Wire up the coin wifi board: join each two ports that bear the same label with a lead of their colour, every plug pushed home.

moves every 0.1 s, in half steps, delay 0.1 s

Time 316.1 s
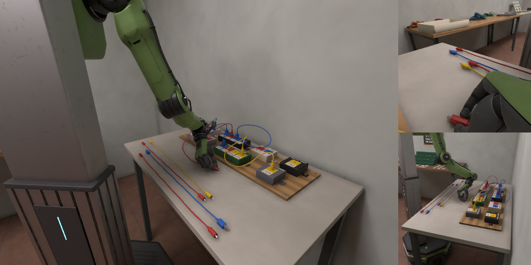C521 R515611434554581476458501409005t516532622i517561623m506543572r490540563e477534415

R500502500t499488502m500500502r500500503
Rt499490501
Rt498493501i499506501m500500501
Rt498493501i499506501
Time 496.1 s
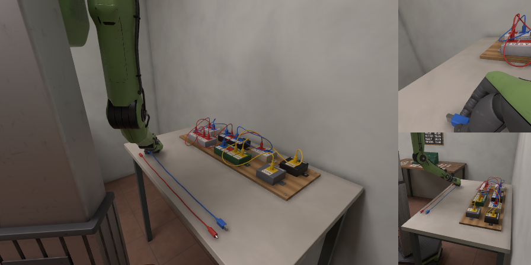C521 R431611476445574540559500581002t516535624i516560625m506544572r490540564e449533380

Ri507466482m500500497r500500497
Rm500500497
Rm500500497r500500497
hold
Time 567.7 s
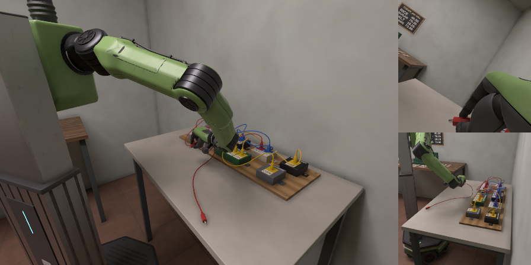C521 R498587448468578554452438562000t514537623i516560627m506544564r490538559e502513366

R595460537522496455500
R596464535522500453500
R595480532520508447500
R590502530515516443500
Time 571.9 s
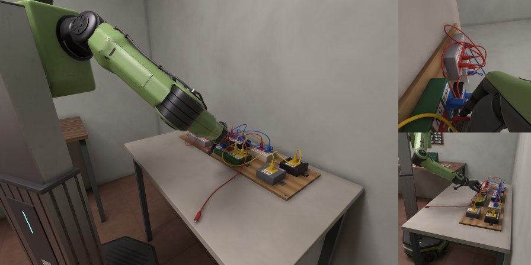C521 R533595461565563543455486588000t515540623i516562628m506544564r490538559e488528364

R507504494500500500500
R511500490500498500500
R514500484500496500500
R514500484500496500500
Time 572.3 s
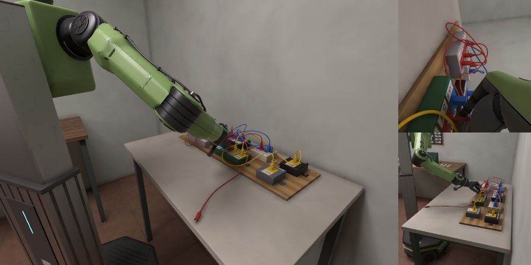C521 R534596460564564543455486588000t515540623i516562628m506544564r490538559e489527364

R515500482500496500500
R513500486
R503498497
R492498507
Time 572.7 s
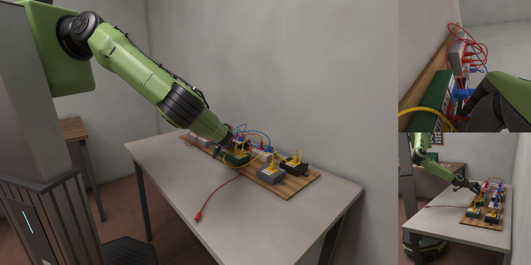C521 R537596457563564545453486587000t516540622i516562628m506544564r490538559e490525364

R485496513501502498500
R484496515
R490496508500502500500
hold
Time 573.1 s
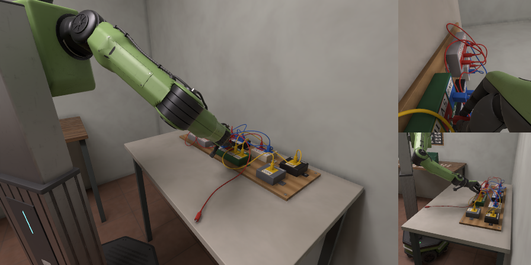C521 R535595459564563544454486587000t516540623i516562628m506544564r490538559e489526364

hold
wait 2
R499500502
R499498502
hold
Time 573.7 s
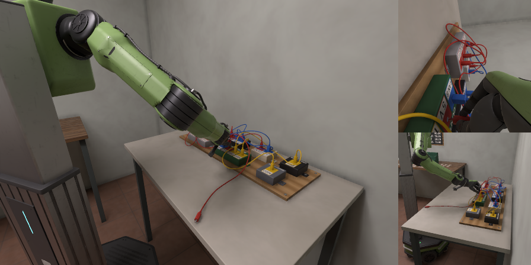C521 R534595460564563544454486588000t516540623i516562628m506544564r490538559e489527364

hold
hold
R501500503498502499500
R500500504495504496500
R498504504497504497500
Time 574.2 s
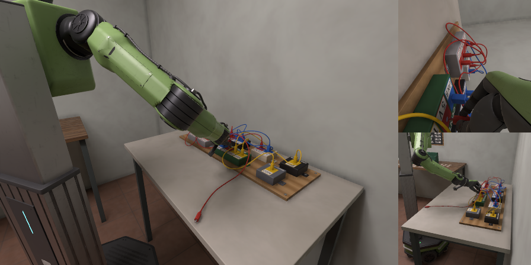C521 R535595460565563542455487588000t516540623i516562628m506544564r490538559e489526364

R498506504498504499500
R499506502500504500500
R500506500
R501506498500502500500
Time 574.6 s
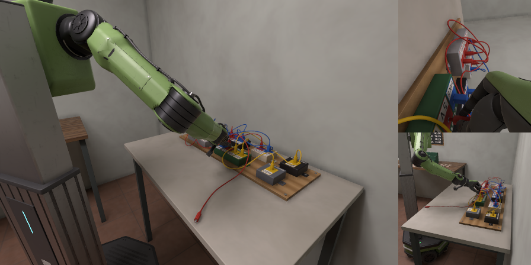C521 R534596461567563540457488590000t515540622i516562628m506544564r490538559e488528364

R501508498
R502510496
R502510495498502499500
hold
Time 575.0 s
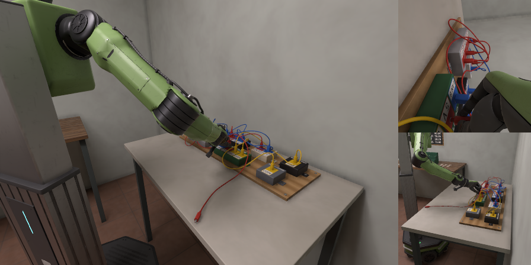C521 R534597460567562540458488590000t514541622i516563628m506544564r490538559e487530364

hold
R503506497499502502500
hold
hold
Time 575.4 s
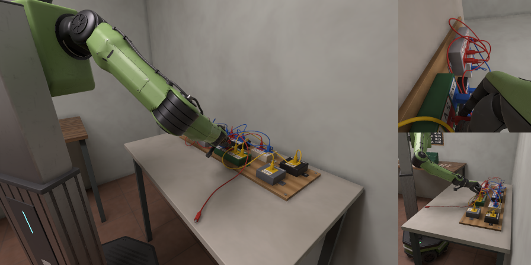C521 R534597460567563539459488590000t513541622i516563628m506544564r490538559e486530365

R502508495
hold
R503508493
R505508494
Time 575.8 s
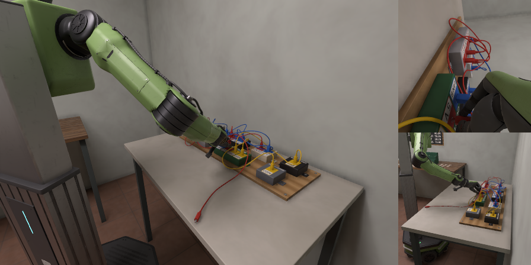C521 R534597460567563539459488590000t513541622i516563628m506544564r490538559e486530365

hold
R502508495
hold
hold
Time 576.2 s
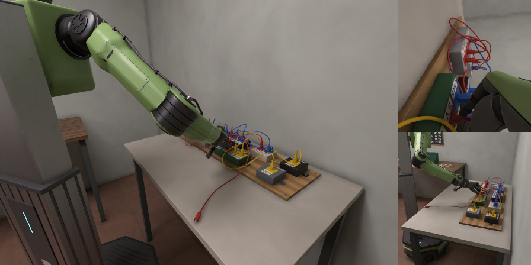C521 R534597460567563539459488590000t513541622i516563628m506544564r490538559e486531365

R501502498t503508497i502489497
R500498500t501502499i501496499
R500498500500498500500t500499500i500501500
R500498500500498500500t499498500i499502500
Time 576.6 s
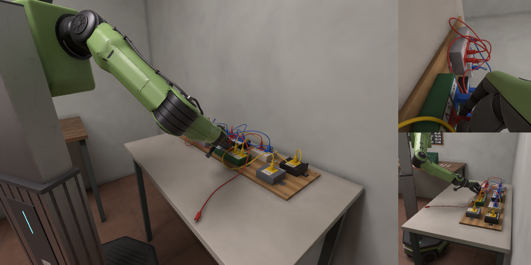C521 R534597460567563539459488590000t513541622i516564628m506544564r490538559e486530364

R501492503498500499500t500497500i499503500
R502484505496500498500t500496500i499504499
R503482508495500498500t501487501i499507498m500499503r500501503
R500482509495500498500t501487502i499503498m500500507r500501504
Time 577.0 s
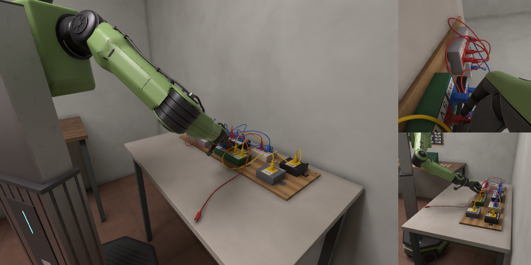C521 R535595461568563538458490590004t513537622i515567628m506544564r490538559e487529364

R500480509496500498500t502491502i500500499m500500507r500502506
R499482506496500498500t501498501i500497499m500500504
R500488504i500497499m500500502
Ri500497499m500500502
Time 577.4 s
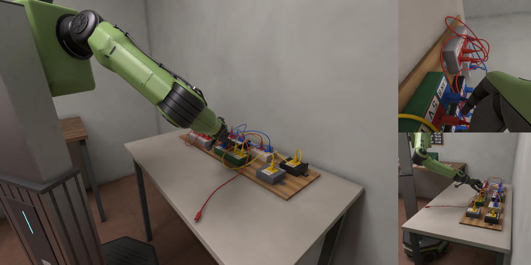C521 R535591462569563536458493591013t515527624i515567625m506543571r490540565e490525365

Rm500500502r500500501
Rm500500502
Rt501503500i500497500m500501502
R501502503500504500500i500497500
R500506504500506500500t500504500i500497500
Rt500503500i500496500
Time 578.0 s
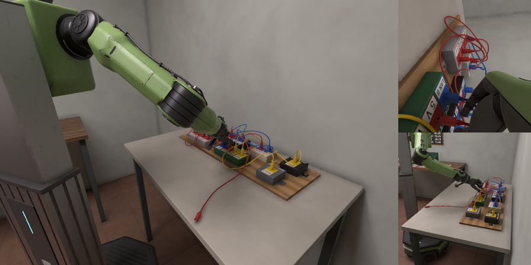C521 R535591463569563535460493591009t515530624i516563625m507544574r490540566e490526365

Rt500503500
Rt500503500i500496500
Rt500503500i501496500
Rt500504500
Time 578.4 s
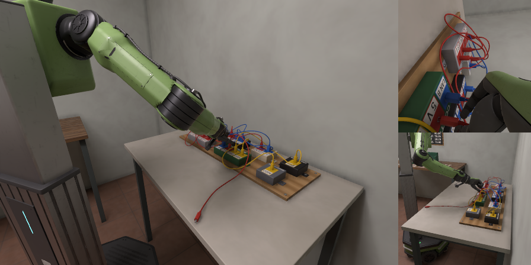C521 R535592463570563535461493592004t515533624i516559625m507544574r490540566e489527365

Rt500498500i500496500
Ri500496500
R500500500i500496500
R499500497500498500500i501495500
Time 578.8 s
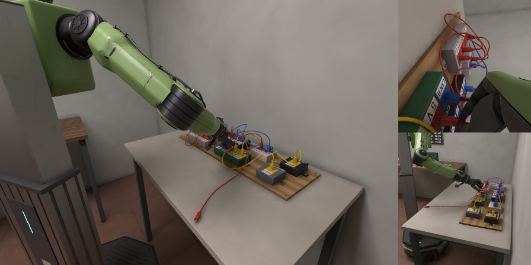C521 R535592463570563535461493592003t515532624i516555625m506544574r490540566e489527365

R498502495500496500500t500504499i500497499
R497504492498496499500t501509498i501493497m500500498r500501498
R498506490498496499500t501508498i501495497m500500497r500500497
R500508491499496502500t501507499i501493498
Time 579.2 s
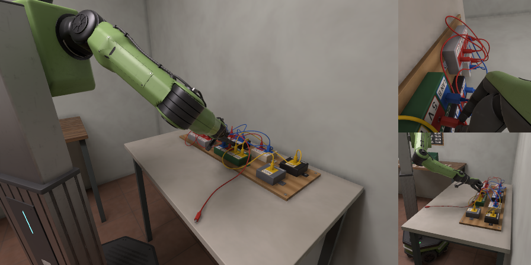C521 R535592462569563536458494591000t515534624i516553625m507544573r490540565e490526364

R502510490t501505499i501493498m500500497r500500497
R503510493m500500497
hold
R504510495r500501499
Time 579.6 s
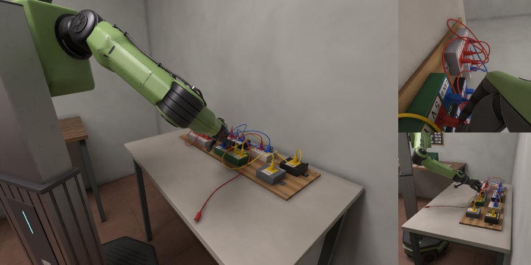C521 R534592461568563538457493590000t514534624i516554626m507544569r490540562e490525364

hold
hold
R502512495497502501500
R502516495
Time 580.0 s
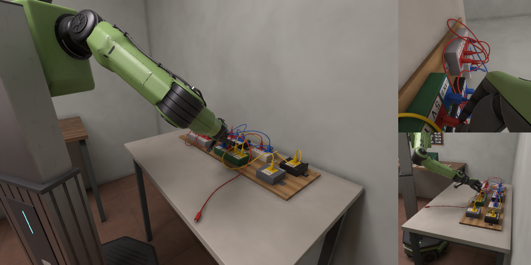C521 R535592461568562538457493590000t514534624i516554626m507544569r490541561e490526364

R503516493
R502514495500502500500t505508498i501490496
R500510496500504500500t507510498i502489496m500500499r500500499
R500510496t508511497m500500498
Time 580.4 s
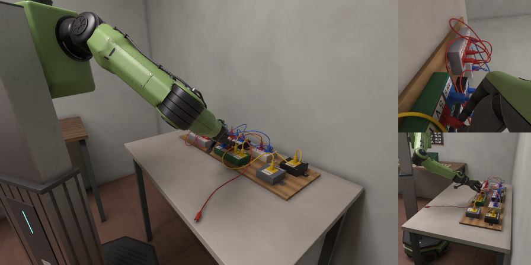C521 R535594461569563537457493590002t510533624i516554626m507544569r490541561e490527364

Rt509513497i502488495r500500498
Rt509514497i502487495m500500498r500501498
Rt510515496i503486494m500500498
R501510498t511516495i503485494r500501498
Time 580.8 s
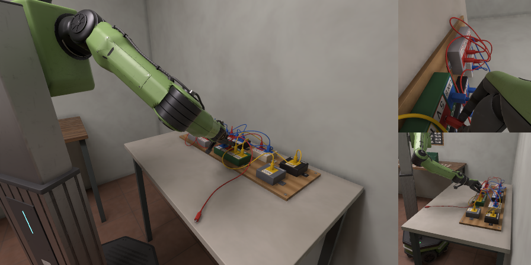C521 R534594461569562536458493591001t510533624i516554625m507544566r490542559e488527364

R500514500499504502500t511518495m500501498
R498516499t511518494i502484493m500501498r500501498
R498516499499504502500t507518495
R501516498
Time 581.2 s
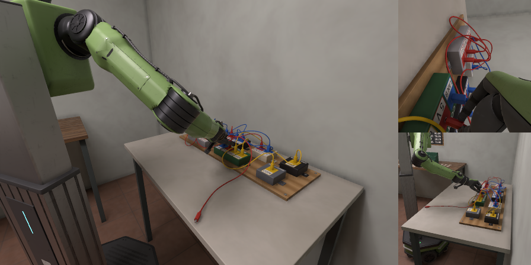C521 R534594461570562535460493591001t508533624i517553625m507545564r490543556e487529365

hold
R502514495
hold
hold
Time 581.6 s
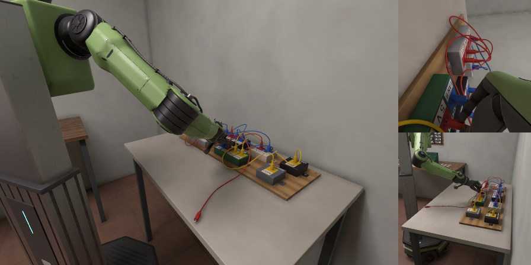C521 R534595462570562535460493591000t506534623i517553625m507545564r490543556e487530365

R503514493t512511498i501490496
Rt512506499i501494498m500499501r500499501
R501516492i500494498m500499503r500498503
hold
hold
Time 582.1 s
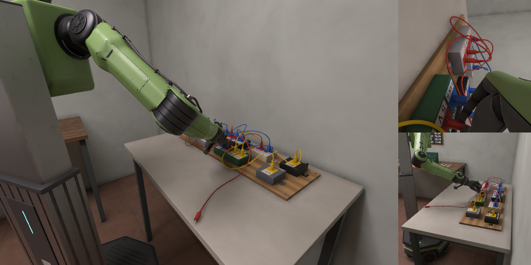C521 R533595461570562535460493591001t505533623i516554625m507544566r490542559e486530365

Rm500500502r500500502
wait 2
R503514493
R501516492
hold
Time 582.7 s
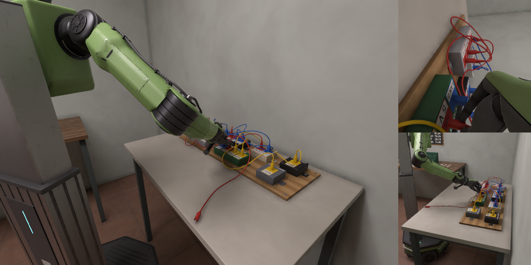C521 R533596461570562535460493591001t505533623i516554625m507544568r490542561e486530365

R503516493
hold
R502514495
Rt503504499i501492497m500500501
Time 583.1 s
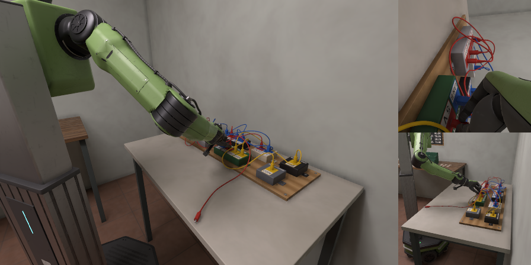C521 R533597461570562535460493592000t516536623i516554625m507544568r490542561e486531364

Rt499502500
Rt498502500
R504508495t497502499
R504510495t497502499
R504510495500502500500i501493497
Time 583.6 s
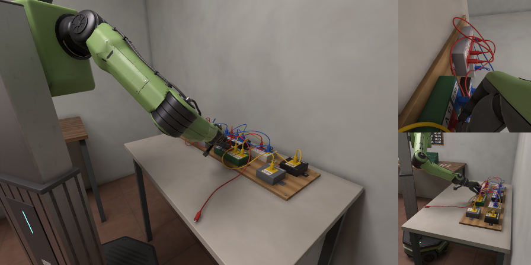C521 R533598461570562535460493592000t514537623i517552625m507544569r490542561e485531364

R504512495t502503499i501494498
R502512495497504501500t502504499
R502512495i501493498m500500499
hold
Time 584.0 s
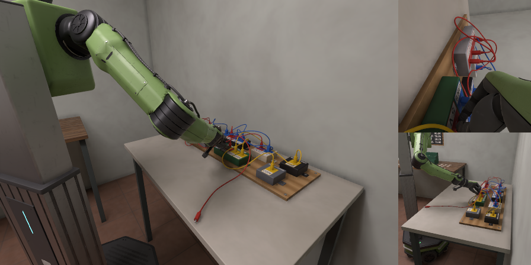C521 R532599460570563534462493592000t515540622i516553625m507544569r490542561e484533364

Rt501503499i502492497
Rt501504499i502491496m500500499r500500499
Rt501505499i502490496m500500499
Ri501489496m500500499
R504500495500498500500t501500500i500495498m500500501r500500501
R504494495500496500500t500492502i499505500m500499504r500499504
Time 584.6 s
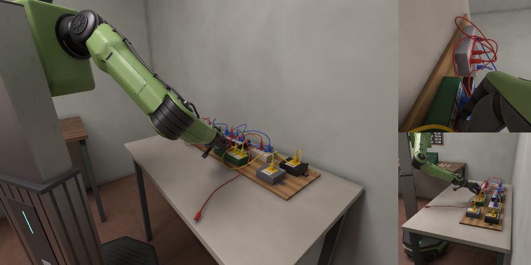C521 R532599460570563534461493592000t515541622i516553625m507544567r490542560e484533364

R504484495498494499500t500487502i499513500m500500506r500499505
R503476497498492499500t499488502i498513500m500500505r500499505
R501472498497488501500i498512500
R500470500499486502500i499505500m499500502
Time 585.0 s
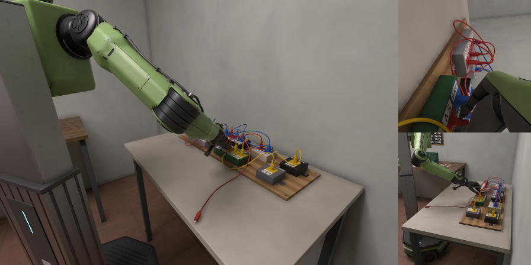C521 R533596459568563537457494590010t515530624i515564625m507544573r490540565e487528363

R501478503499490502500t500498500i500501500
R504486506
R505494509500504500500i500499500
R504498511500508500500
